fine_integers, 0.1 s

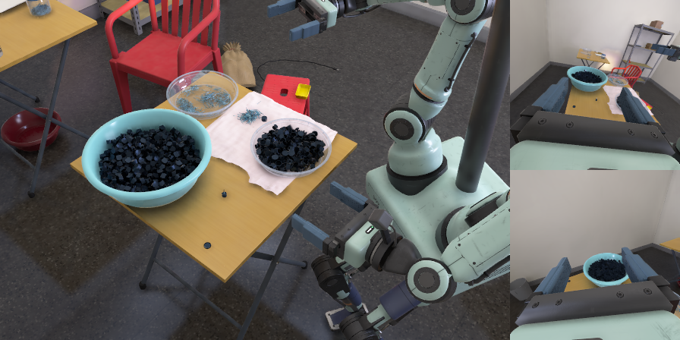R 193 -381 404, 98 16 -7, 17 -98 10, 94. L 310 103 322, 43 -90 -7, -90 -44 2, 94. Camera 588 572 975, -22 -65 -72, -95 32 0
19337,-38120,40415,-22453,-2975,-21110,9400,31038,10276,32166,16018,-9792,14724,9400

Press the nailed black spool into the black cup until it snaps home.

19337,-38120,40415,-22453,-2975,-21110,5400,31038,10276,32166,16018,-9792,14724,5400
